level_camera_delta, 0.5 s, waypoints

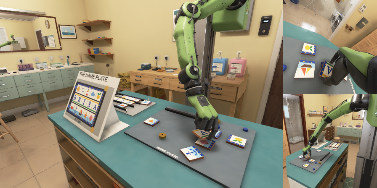R 223 315 478, -2 100 4, 31 5 -95, 34, tips 15 13 124, 14 78 125, 6 45 63, -10 42 56. Base. Camera 367, -1 32 95, 100 3 0

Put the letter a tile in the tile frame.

R496496531498552517485t500510500i501492499m500500500r500500500 B500500500
